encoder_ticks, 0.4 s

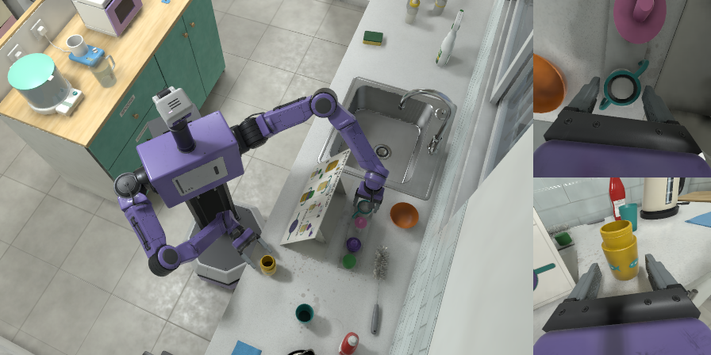R joints 79 3 51 111 -154 -115 -19, 431 81 45, 93 30 -21, 31 -95 0, 78. L joints 158 60 -19 89 126 56 -84, 436 557 66, 12 -15 -98, -74 -67 1, 76. Torso joints 841. Base. Camera 940 -27 1735, -43 15 -89, 44 89 -6
2945,2083,2630,3308,297,744,1828,78,3841,2727,1829,3062,3477,2683,1089,76,841,0,0,2048

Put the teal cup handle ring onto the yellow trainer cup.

3013,2026,2589,3240,329,830,1859,78,3837,2729,1832,3062,3476,2679,1090,76,842,0,0,2048
